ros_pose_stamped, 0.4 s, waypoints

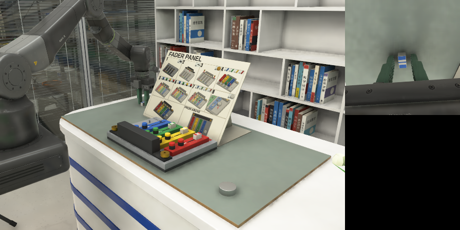R 699 252 25, 0 0 -100, 20 -98 0, 30. Base. Camera -120 -880 465, 62 70 -34, 75 -67 -1
pose: {position: {x: 0.6994, y: 0.2522, z: 0.0253}, orientation: {x: 0.995, y: 0.100, z: -0.001, w: 0.000}}
gripper: {position: 0.0302}
base: {forward: 0.0000, left: 0.0000, turn_left: 0.000}

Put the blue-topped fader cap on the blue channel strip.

pose: {position: {x: 0.6988, y: 0.2517, z: 0.0265}, orientation: {x: 0.995, y: 0.096, z: -0.002, w: 0.003}}
gripper: {position: 0.0002}
